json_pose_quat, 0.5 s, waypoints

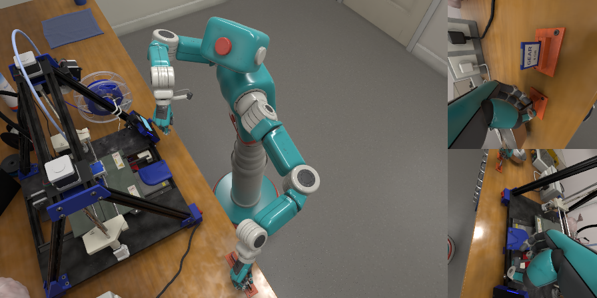R 310 78 180, -15 -17 -97, 52 82 -23, 6, tips 11 20 72, 11 42 73, 4 28 49, -7 27 43, -14 25 39. L 227 533 23, -31 52 -80, -95 -13 28, 5, tips 10 -22 83, 14 -36 79, 1 -37 80, -7 -26 44, -13 -23 40. Camera 339 696 921, -17 -55 -82, -95 31 -1
{"right": {"position": [0.310, 0.078, 0.180], "rotation": [0.047, -0.279, -0.953, 0.105], "gripper": 0.006, "thumb": [0.011, 0.020, 0.072], "index": [0.011, 0.042, 0.073], "middle": [0.004, 0.028, 0.049], "ring": [-0.007, 0.027, 0.043], "little": [-0.014, 0.025, 0.039]}, "left": {"position": [0.227, 0.533, 0.023], "rotation": [0.086, -0.688, 0.653, 0.304], "gripper": 0.005, "thumb": [0.010, -0.022, 0.083], "index": [0.014, -0.036, 0.079], "middle": [0.001, -0.037, 0.080], "ring": [-0.007, -0.026, 0.044], "little": [-0.013, -0.023, 0.040]}}

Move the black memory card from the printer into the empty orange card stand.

{"right": {"position": [0.311, 0.078, 0.180], "middle": [0.004, 0.029, 0.048]}, "left": {"position": [0.227, 0.533, 0.036], "rotation": [0.086, -0.689, 0.653, 0.304], "gripper": 0.014, "thumb": [0.010, -0.018, 0.083], "index": [0.015, -0.048, 0.082], "middle": [0.002, -0.037, 0.081], "little": [-0.013, -0.024, 0.040]}}
